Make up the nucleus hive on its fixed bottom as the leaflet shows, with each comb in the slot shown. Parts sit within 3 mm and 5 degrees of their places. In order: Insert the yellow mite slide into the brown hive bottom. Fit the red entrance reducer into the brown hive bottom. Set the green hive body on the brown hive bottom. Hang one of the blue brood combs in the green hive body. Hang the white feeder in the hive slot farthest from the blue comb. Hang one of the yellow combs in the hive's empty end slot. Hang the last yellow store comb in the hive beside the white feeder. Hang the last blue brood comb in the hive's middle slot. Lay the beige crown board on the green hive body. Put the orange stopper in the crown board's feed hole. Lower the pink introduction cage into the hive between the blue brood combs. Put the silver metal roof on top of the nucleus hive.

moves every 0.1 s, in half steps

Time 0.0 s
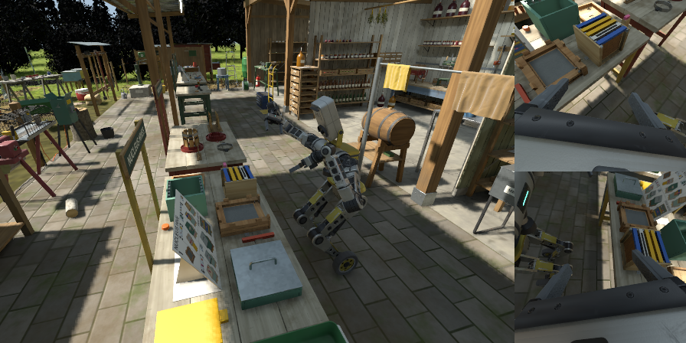C527 R530639674505565424413465464110e563658748 L551656562434564540560513579110e616678508

hold
R500498500 L500498500
R500490500e500490500 L500490500e500490500
R500480500e500480500 L500480500e500480500
R500472500e501470502 L500472500e502472499
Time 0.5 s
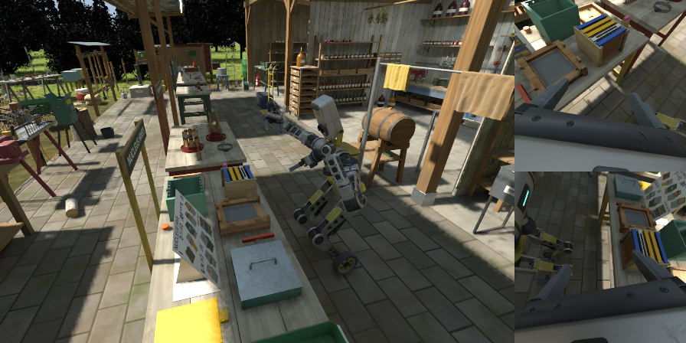C527 R530637674505565424413465464110e563655748 L551653562434564540560513579110e616676508

R500464500e500464500 L500464500e500464500
R500456500e497460499 L500456500e497458499
R500452500e494458497 L500452500e494456501
R500450500e495456496 L500452500e496454500
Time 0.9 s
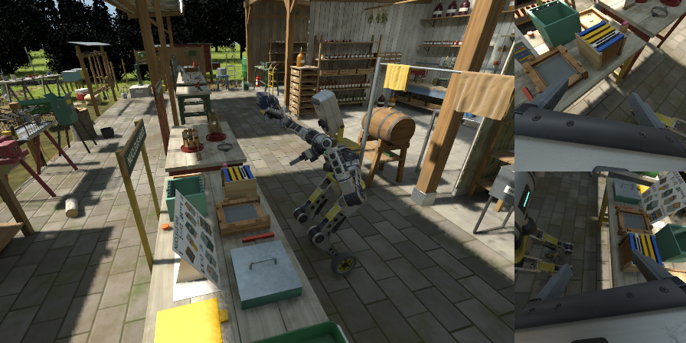C527 R530627674505565424413465464110e562647747 L551644562434564540560512579110e615667508

R500460500e499460498 L500458500e500458500
R500464500e501462502 L500462500e500462500
R500462500e501460502 L500462500e500462500
R500460500e500460500 L500462500e502462499
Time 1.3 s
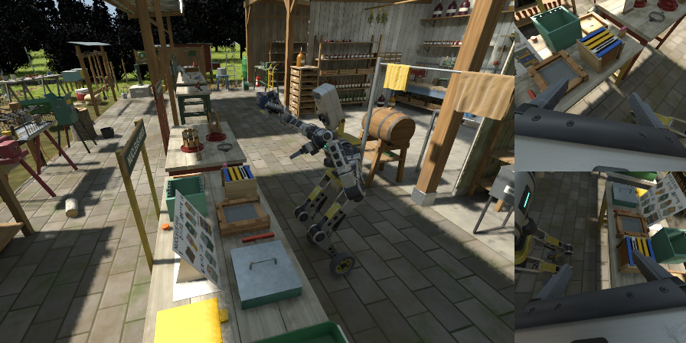C527 R530618674505565424413465464110e562638747 L551635562434564540560512579110e615658508

R500464500e500464500 L500464500e502462499
R500464500e500466500 L500464500e500464500
R500464500e500464500 L500464500e498464501
R500464500e500464500 L500462500e498464501
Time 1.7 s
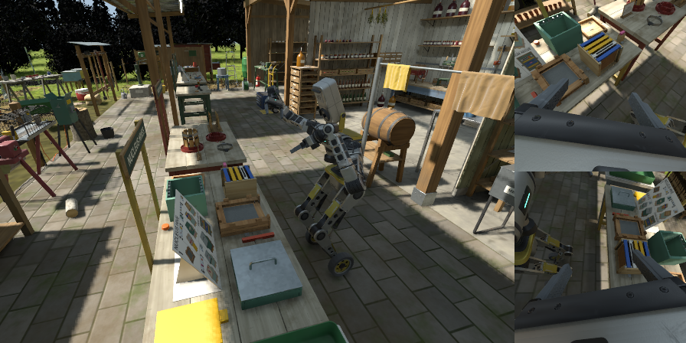C527 R530610674505565424413465464110e562630747 L551627562434564540560513579110e615650508

R500464500e500462500 L500464500e500462500
R500466500e501464502 L500466500e502466499
R500466500e501466502 L500466500e503466501
R500458500e500460500 L500458500e500460500
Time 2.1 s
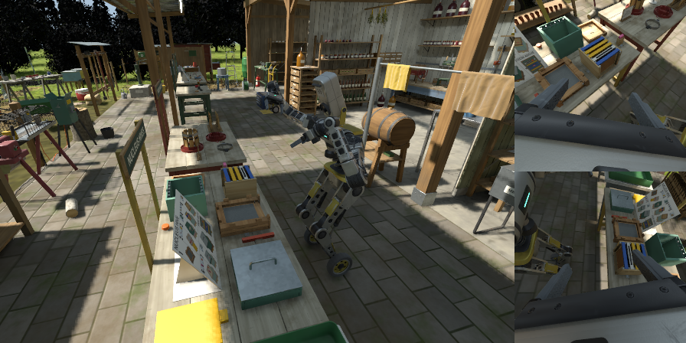C527 R530602674505565424413465464110e562622747 L551619562434564540560512579110e615642508

R500458500e500458500 L500458500e500458500
R500460500e500460500 L500460500e500460500
R500462500e501460502 L500462500e500460500
R500460500e501460502 L500462500e500460500
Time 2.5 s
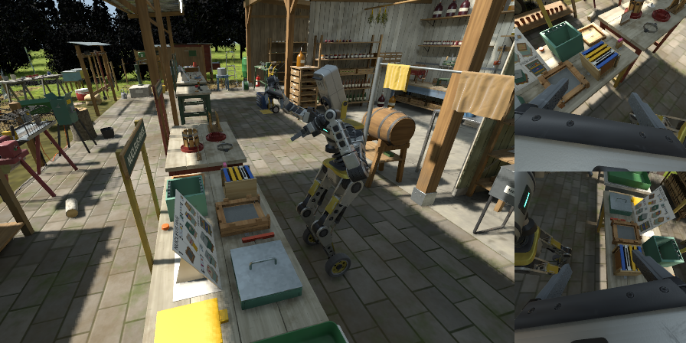C527 R530593674505565424413465464110e562613747 L551610562434564540560512579110e615633508

R500462500e501462502 L500462500e502462499
R500462500e500462500 L500462500e502462499
R500464500e500464500 L500462500e500462500
R500462500e500462500 L500462500e500462500
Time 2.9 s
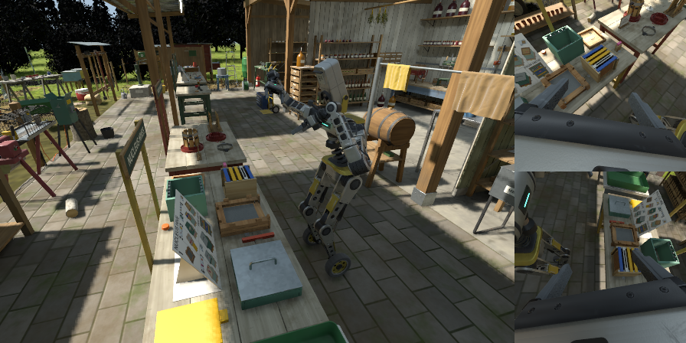C527 R530585674505565424413465464110e562604747 L551601562434564540560513579110e615625508

R500462500e500460500 L500462500e500462500
R500464500e503464501 L500466500e503466501
R500472500e508466507 L500474500e509468499
R500484500e506476503 L500482500e507476500
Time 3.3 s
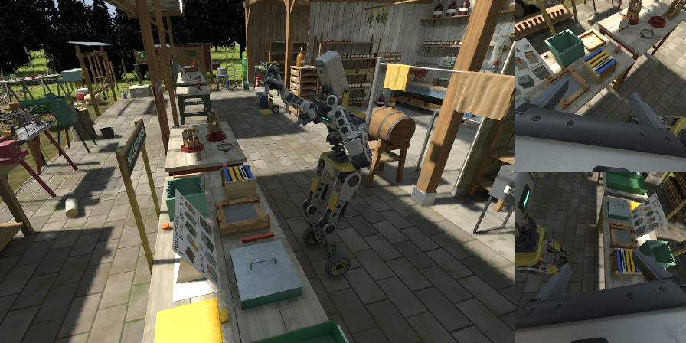C527 R530577674505565424413465464110e563596747 L551594562434564540560513579110e616617508

R500492500e504490502 L500492500
R500498500
hold
hold
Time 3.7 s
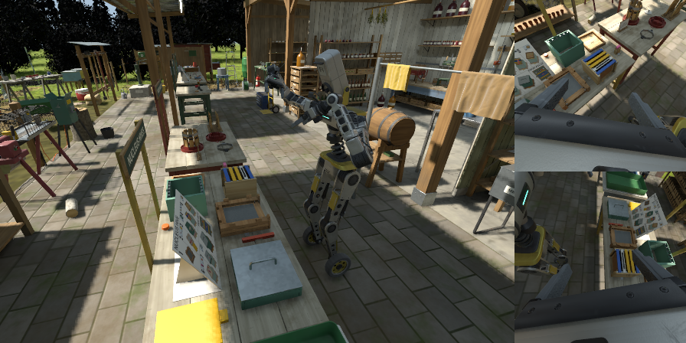C527 R530577674505565424413465464110e563595748 L551593562434564540560513579110e616616508

hold
B500500505
B500500516
B500500529
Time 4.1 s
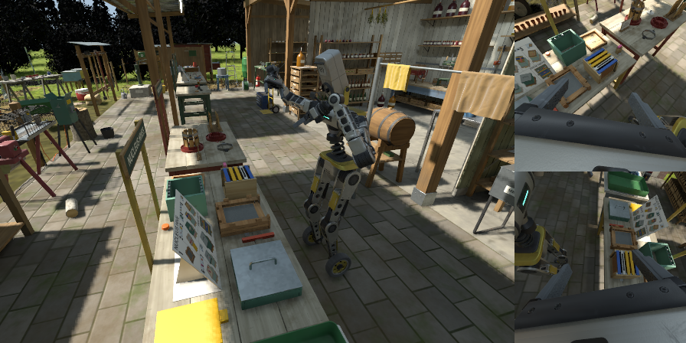C527 R529577671507565424415465462110e561595746 L553593560433564538557513581110e619616508

B500500542
R500500496 L503500498 B500500553
B500500561
B500500568
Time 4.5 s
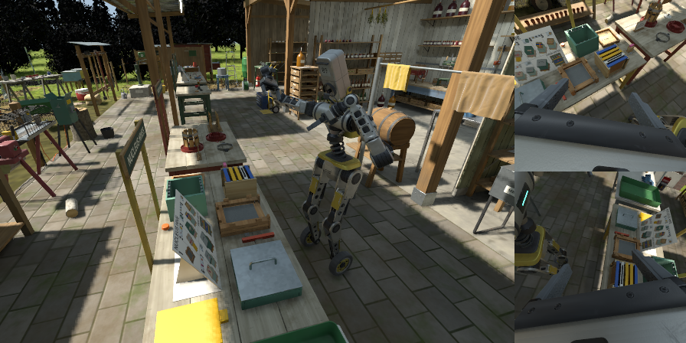C527 R524577653520565427422465448110e544595734 L567593548427564526543513590110e639616507

B500500572
B500500574
B499500574
B499500571
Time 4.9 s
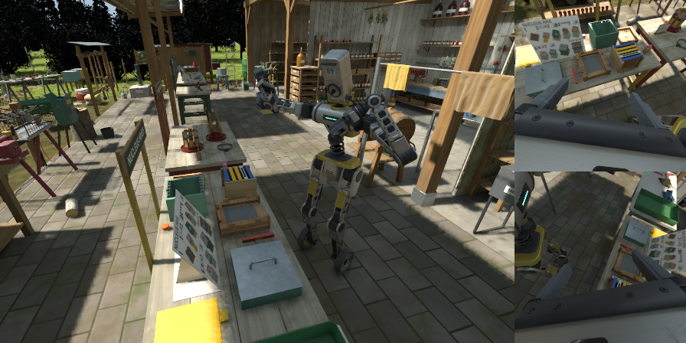C527 R523577629536565433436465432110e525595713 L589593536423564509522512597110e667616513

L500498500 B500500565
B500500557
B500500548
B500500536
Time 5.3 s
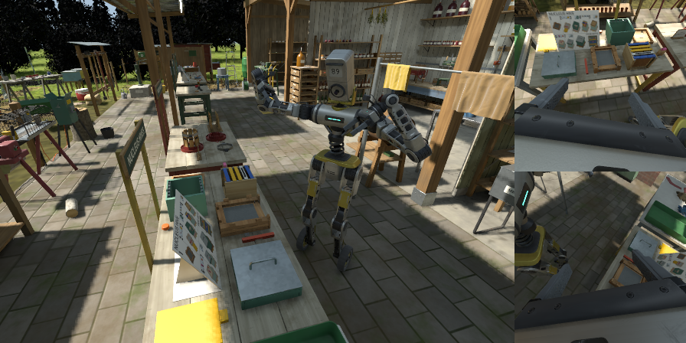C527 R526577611546565440448465422110e513595692 L606593530423564496505512599110e688616521

R499498503 B500500524
L498500501 B500500511
R499500503 L497500502 B503500505
B510500507
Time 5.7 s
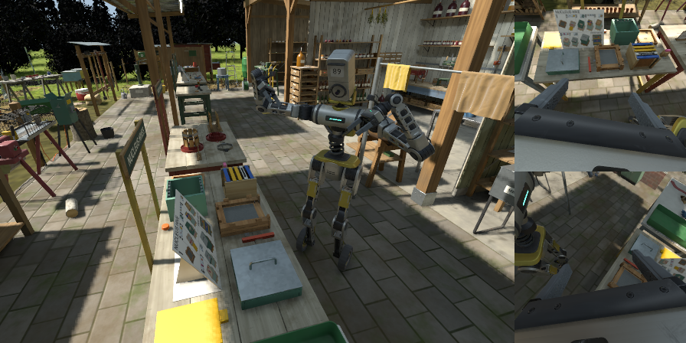C527 R526576607548565441451465420110e510595687 L609593529423564493502513599110e693616523

B519500514
R497502495 L499502494 B527500521
R497502495 B534501527
B541502533
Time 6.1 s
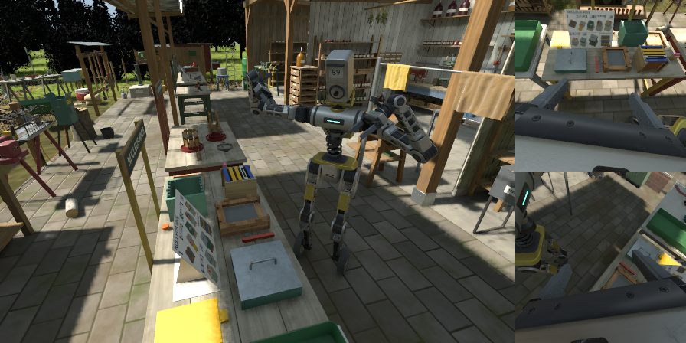C527 R521577590552565445456465417110e501595670 L609593517424564488495513599110e693616518

R501500497 B548502539
L501502497 B554502543
B559502547
R501500497 B563503550
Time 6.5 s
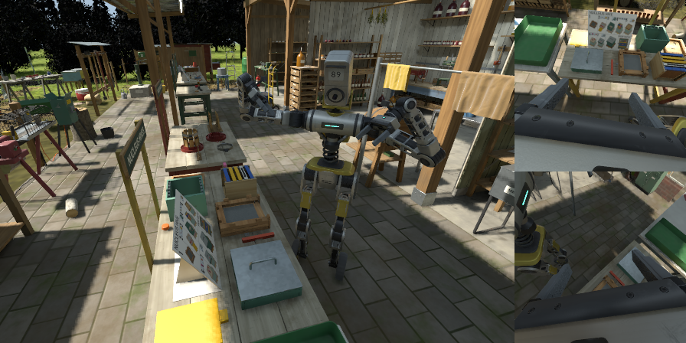C527 R515577554560565453468465412110e485595634 L612593495426564478481513597110e696616508

L502500499 B566503553
B568503555
B569504556
B570504556
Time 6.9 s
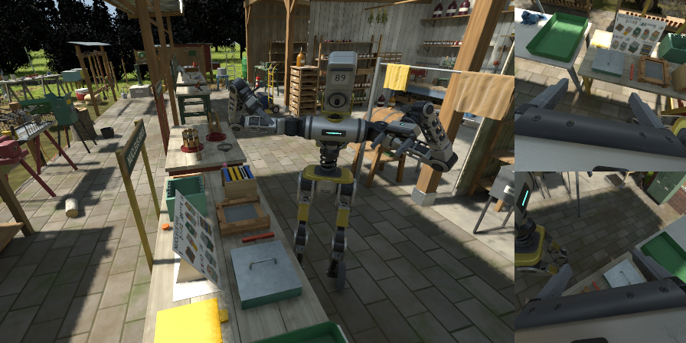C527 R515577510567565463483465408110e471595584 L620593468431564466465513593110e700616495

B569504555
B567503554
B565503551
B561503548
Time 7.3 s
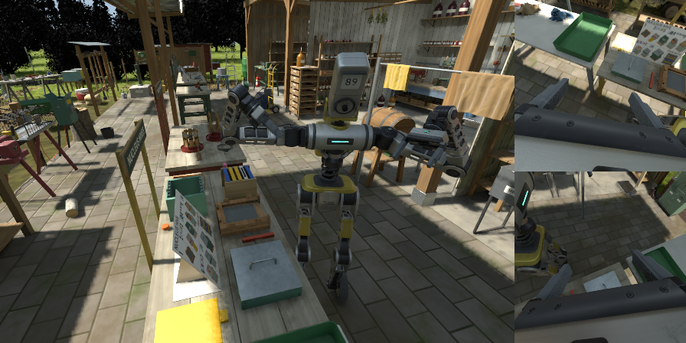C527 R521577468572565475499465406110e467595533 L632593443438564455451513586110e707616483

B556503545
B551502541
B545501536
B538501531
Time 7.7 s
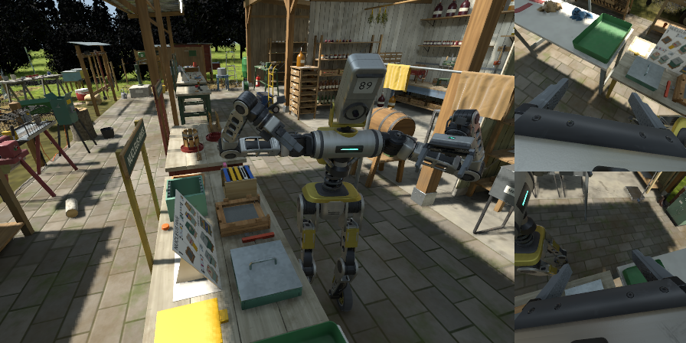C527 R531577437574565484510465407110e469595493 L644593426443564448441512580110e713616475

B530501525
R500498504 B523500518
B515500512
R495500503 L496498500 B507500506
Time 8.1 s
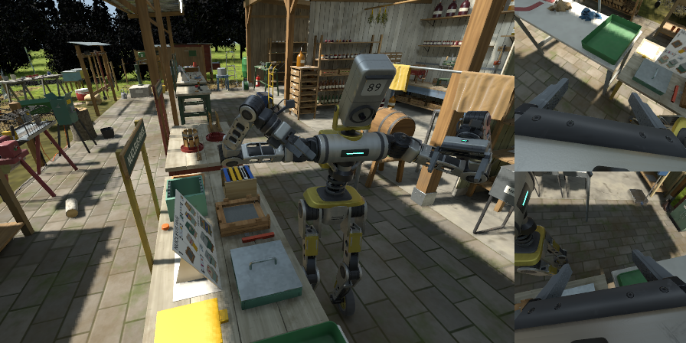C527 R535577425575565487515465407110e471595475 L649593420446564445437512576110e717616471

R498500504
hold
hold
hold
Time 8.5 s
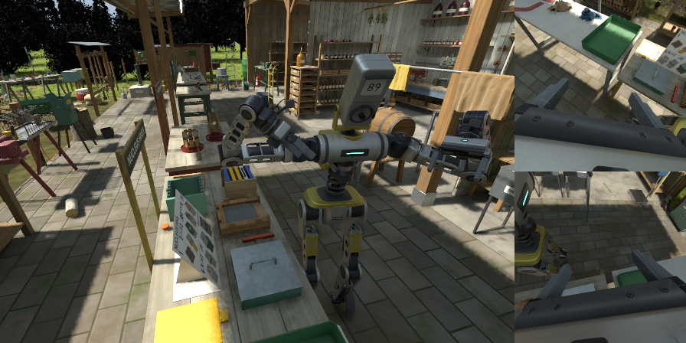C527 R535577426575565487515465407110e471595475 L649593420446564445437512576110e717615471

R487504473502508499460
R473508446503518498500
R462514423507528496500
R454518409507534496500
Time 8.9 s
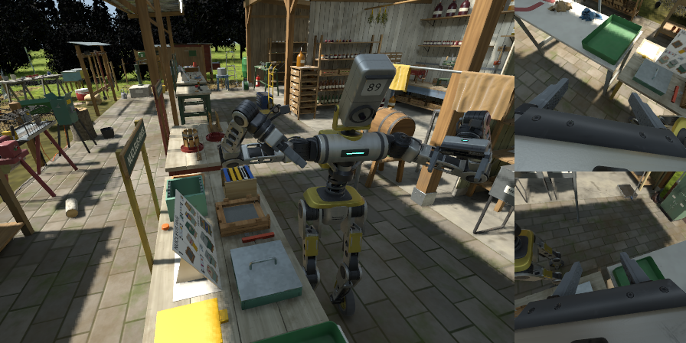C527 R529579413574564478499468405070e472595473 L649593420446564445437513576110e717615471

R449522405506536494500
R448526407506536494500
R450528411509538495500
R451530415509538495500
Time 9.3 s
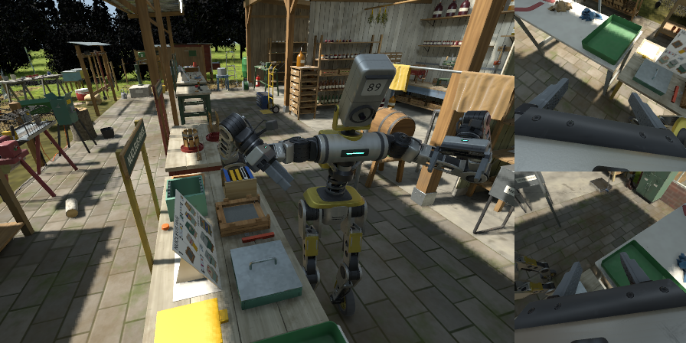C527 R518584393568563462472475407070e473596469 L649593420446564445437513576110e717615471

R454536420507538496500
R454538425507538496500
R455540431506538494500
R457544437506536494500
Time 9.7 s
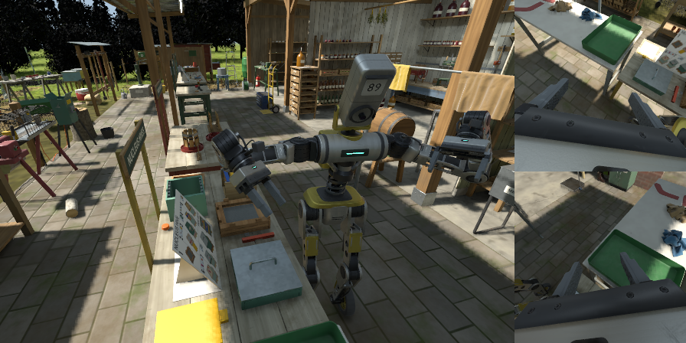C527 R508593377558563448447481417070e474597467 L649593420446564445437513576110e717615471

R457546446507536496500
R459550450507538496500
R460552456507538496500
R462554462507536496500
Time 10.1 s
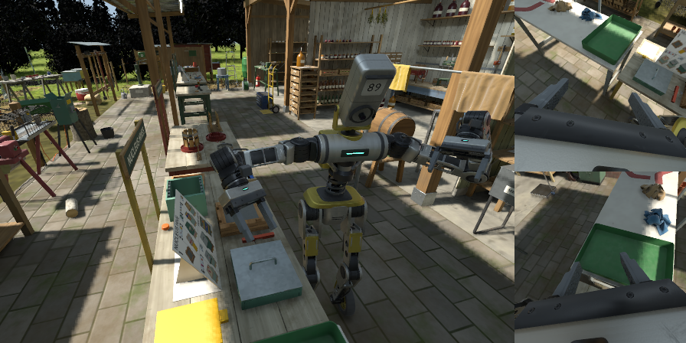C527 R499604367544564438425488434070e474599466 L649593420446564445437513576110e717615471

R463558468507536496500e499504510
R463560473507536496500
R466562478506536494500
R469566483508536493500
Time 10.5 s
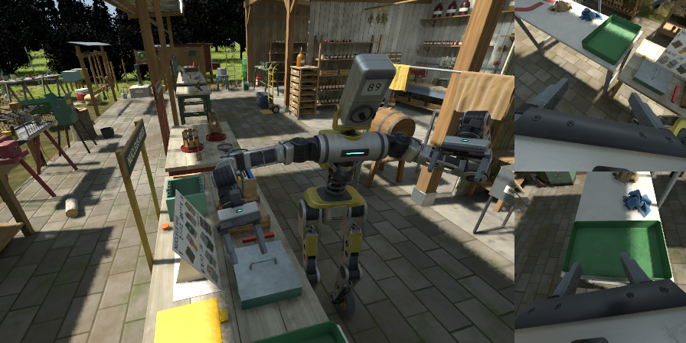C527 R491618361529566431410494457070e474601468 L649593420446564445437513576110e717615471

R471566489509536495500
R471566494507536496500
R471568498507536496500
R473570502509538495500
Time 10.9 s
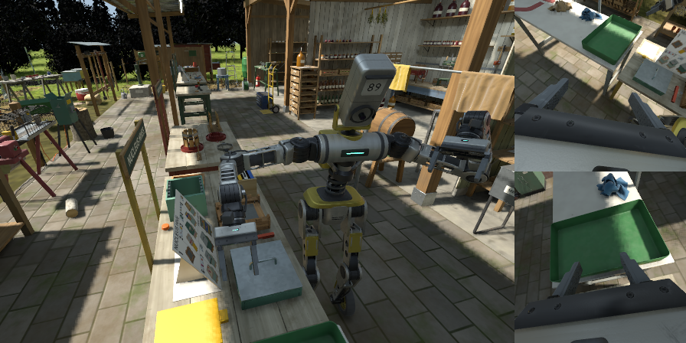C527 R485633360512570429402499483070e473603470 L649593420446564445437513576110e717615471

R475572508509538495500
R477572511507536496500
R476572514506536494500
R478572518508536493500
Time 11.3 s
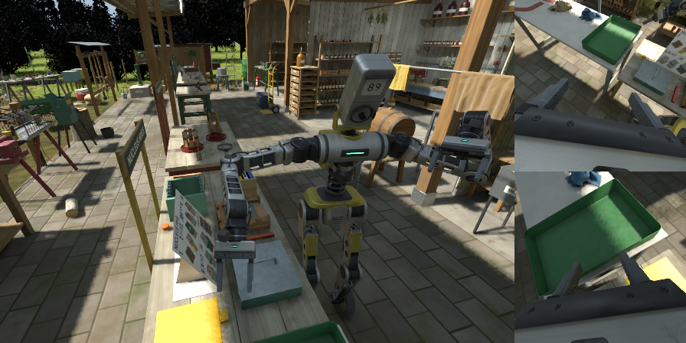C527 R479649363496574432401504510070e472606471 L649593420446564445437513576110e717615471

R480572521509536495500
R483572522509536495500
R482572524509538495500
R481570527506538494500
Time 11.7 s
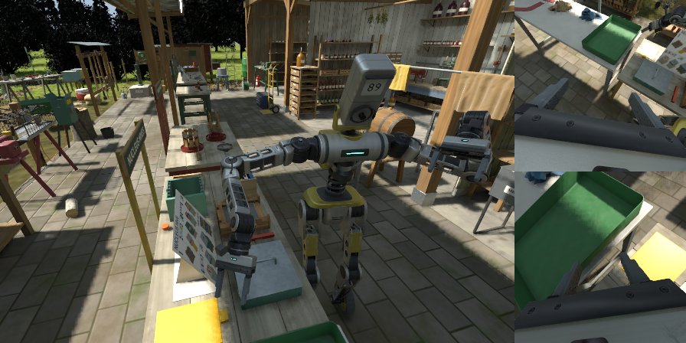C527 R475665368481578440408506538070e473608470 L649593420446564445437513576110e717615471

R483570531506536494500e504508491
R484570532509536495500
R483566531509536495500
R484568532509536495500
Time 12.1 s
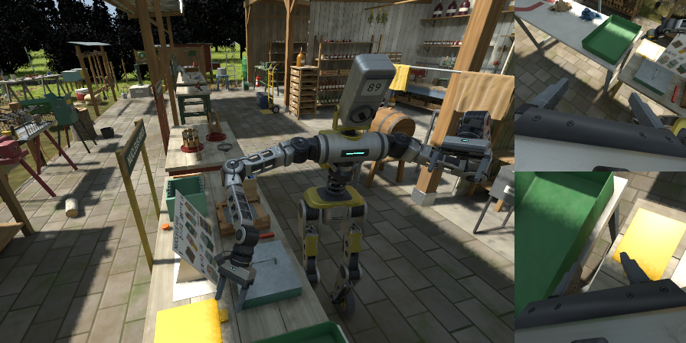C527 R472680375469582452421506561070e474611468 L649593420446564445437512576110e717615471

R487566533506538494500
R486566536507538496500
R487564538509536495500
R486562536509536495500
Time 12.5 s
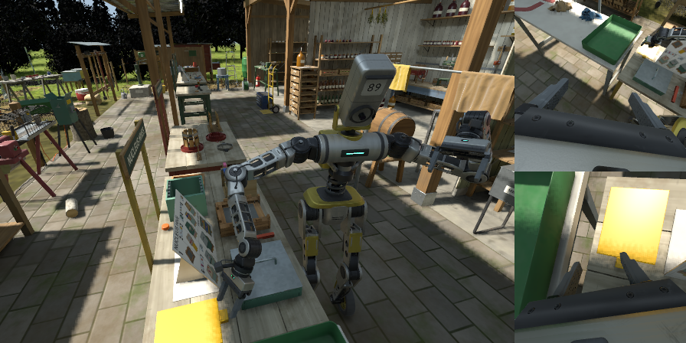C527 R469694382461586467442505581070e477616465 L649593420446564445437513576110e717615471

R488562535508536493500
R491562536508536493500
R490558534507534496500
R491552533507532496500
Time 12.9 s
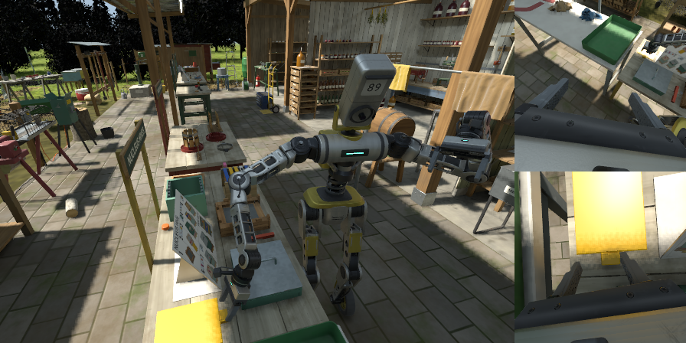C527 R466707390458589482465502594070e480622462 L649593420446564445437513576110e717615471

R493540527507526496500
R494526517503518498500
R498514508502508499500
hold
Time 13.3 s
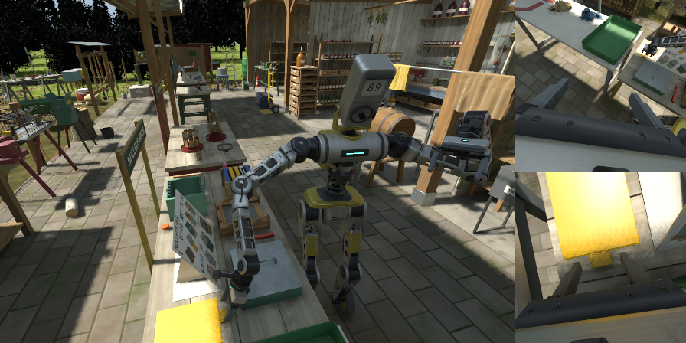C527 R465713393458590489476500597070e482625460 L649593420446564445437513576110e717615471

R500500500500500500500
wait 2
R497516499
R495534499
R495540499
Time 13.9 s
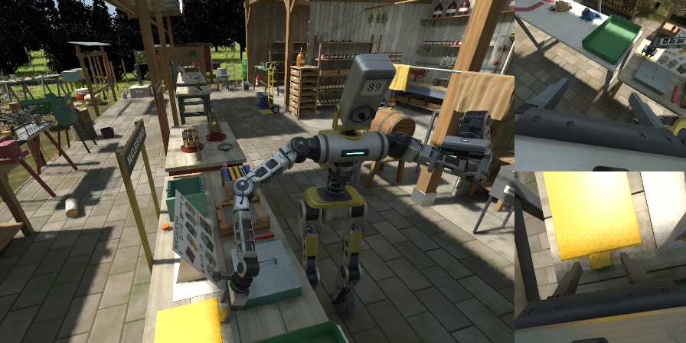C527 R465716393457590489476500597070e484627459 L649593420446564445437513576110e717615471

R495534499
R496518500
R498506501
hold
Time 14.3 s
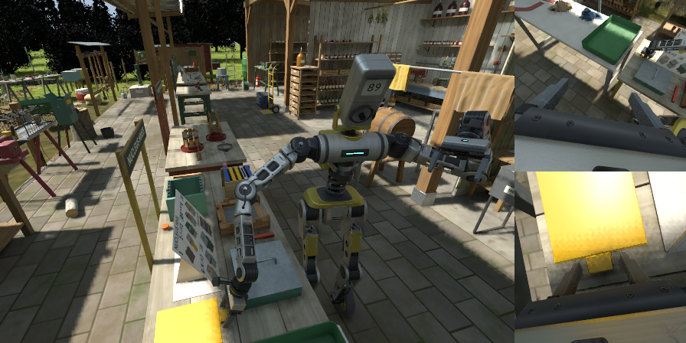C527 R464721393457590489476500597070e486630458 L649593420446564445437513576110e717615471

hold
R500500500500500500460
R500500500500500500460
R500500500500500500460
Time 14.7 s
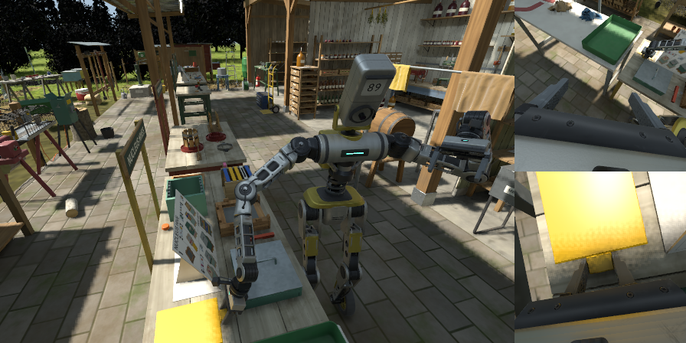C527 R464721393457590489476500597043e486630458 L649593420446564445437513576110e717615471

R500500500500500500490
R500496500500500500490
R500482500500500500490
R499464498
R499442498e477464509
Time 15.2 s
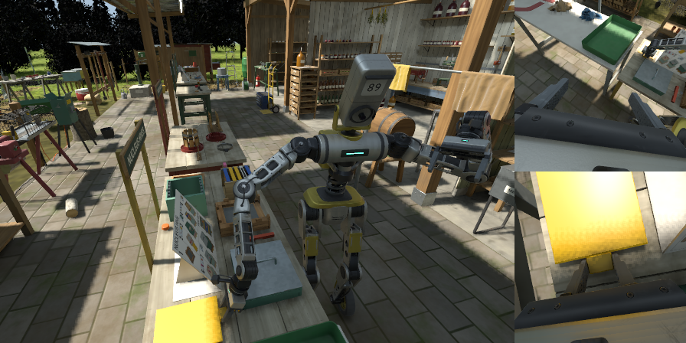C527 R464717393458590489476500597043e484628459 L649593420446564445437513576110e717615471

R500426500
R500418500
R500414500
R500412500
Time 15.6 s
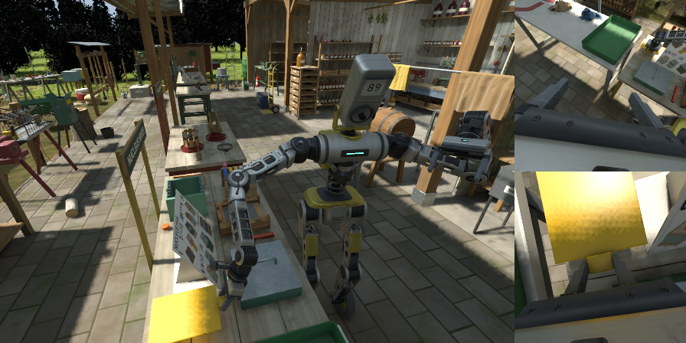C527 R464700393458590489476501597043e478618463 L649593420446564445437513576110e717615471

R500414500
R500414500
R500418500
R499434498
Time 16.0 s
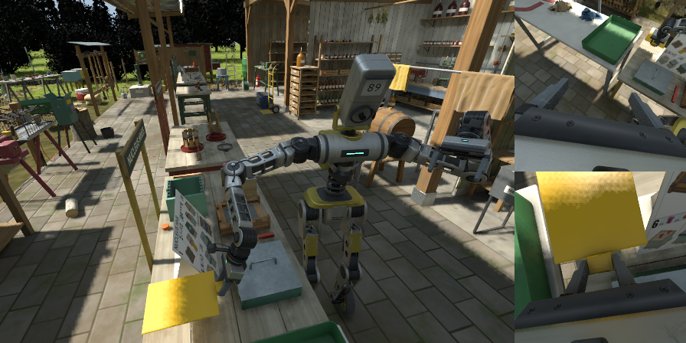C527 R464681393458590489476500597043e475612467 L649593420446564445437513576110e717615471

R499454498
R500476500
R500492500
hold
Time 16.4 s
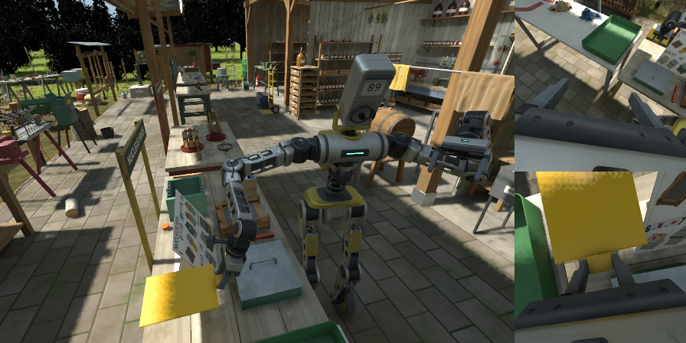C527 R464674393458590490476500597043e474610468 L649593420446564445437513576110e717615471

hold
R524484498501496502500
R550468499501490502500
R577460501500486500500
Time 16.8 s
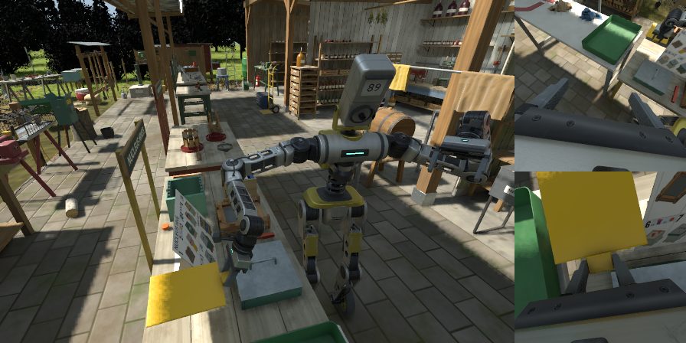C527 R471670393458590488472500596043e474610468 L649593420446564445437513576110e717615471

R593464508500486500500
R603474514500486500500e505494488
R608482518500488500500e508494482
R608488523500490500500e514506473
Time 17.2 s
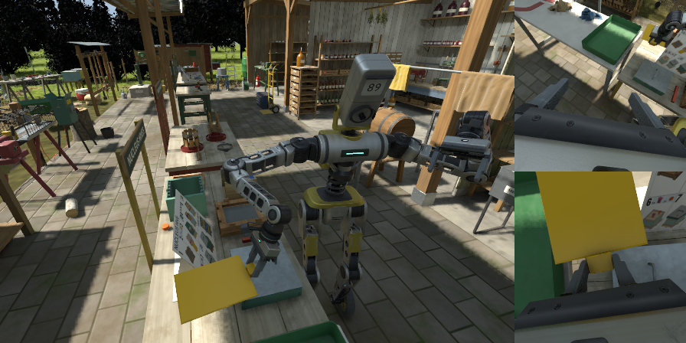C527 R494664396459590483462500593043e475609465 L649593420446564445437512576110e717615471

R607494525500488500500e519512468
R607502528500488500500e523512464
R605506529500488500500
R601518531502486499500
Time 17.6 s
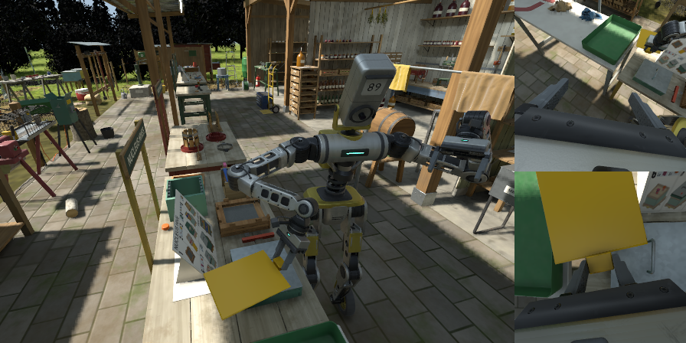C527 R517665402461590479454500589043e480611458 L649593420446564445437513576110e717615471

R592526530500484500500
R570528524500486500500
R545524518500490500500
R521514509500494500500
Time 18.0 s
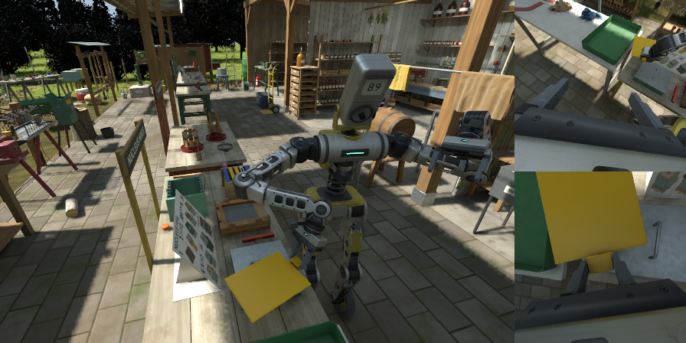C527 R531671407463590476446500584043e486616451 L649593420446564445437513576110e717615471

hold
hold
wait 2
B499500500
B495500498
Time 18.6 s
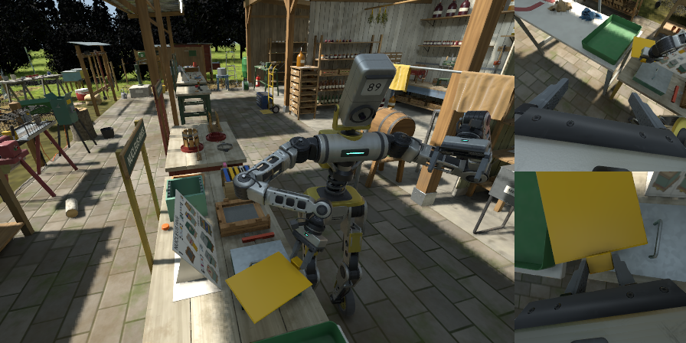C527 R531671407463590476446500584043e486617451 L649593420446564445437512576110e717615471

B487500494
B477500489
B467500485
B459501482
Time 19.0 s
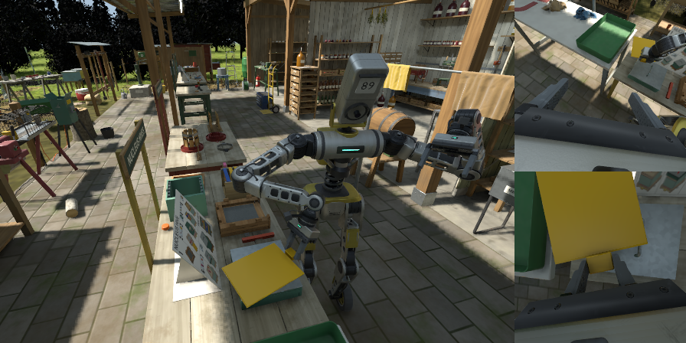C527 R526671421463590478449500586043e483617464 L645593429444564447440512579110e715615477

B452501479
R499500503 B446501475
B441502473
B437502471
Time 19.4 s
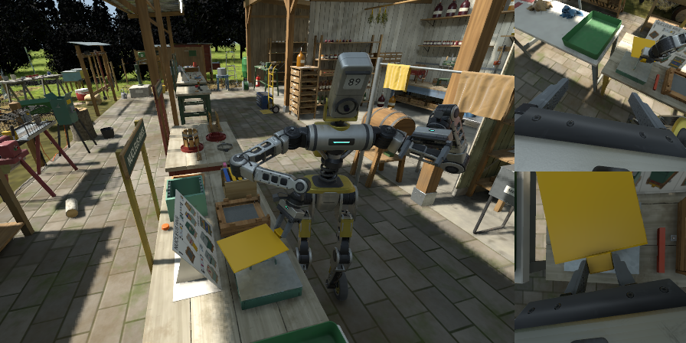C527 R518671451461590480456500590043e479617495 L637593451440564451446512583110e711615491

L500500500 B434502470
B432502469
B432502469
B433502469
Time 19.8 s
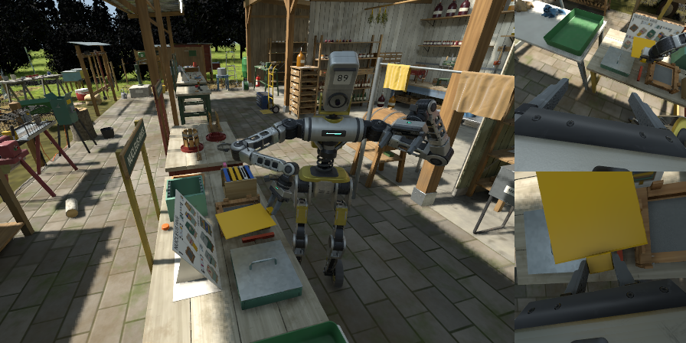C527 R511671489459590484464500593043e477617536 L629593477436564457454513588110e707615510

B436502470
B440501472
B445501475
B451501478
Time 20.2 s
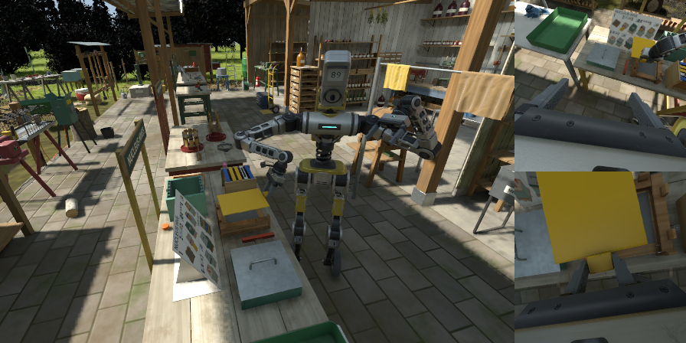C527 R508671522458590487472500596043e478617573 L625593500433564463461513591110e705615527

L502500499 B458501481
B466501485
R501500497 B475500489
L501502497 B484500492
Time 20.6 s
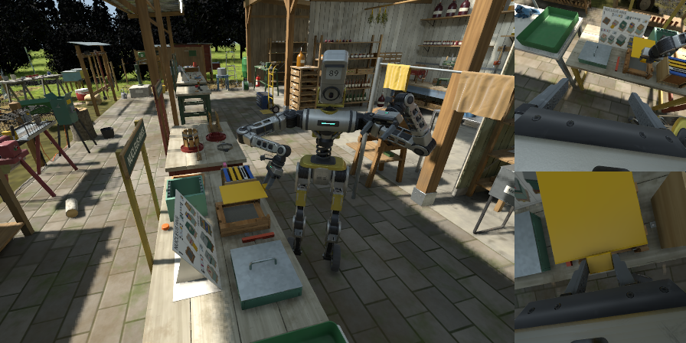C527 R509671540458590489476500597043e480617594 L624593513431564466465513593110e705615538

B493500496
B491500492
B479500481
B462501467
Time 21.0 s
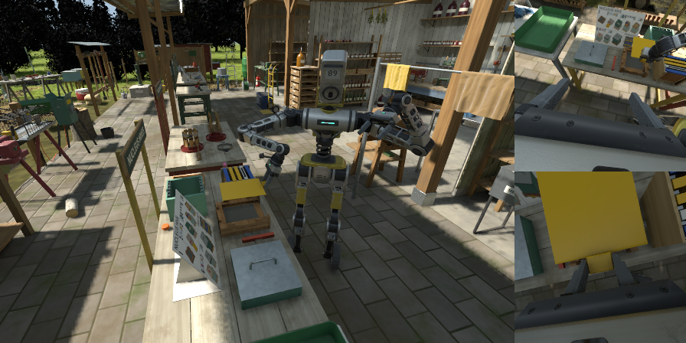C527 R507671549457590492481500598043e481617604 L621593517430564469469512594110e704615540

B451502457
R499496505 B447502453
L500500500 B451502457
B462501466
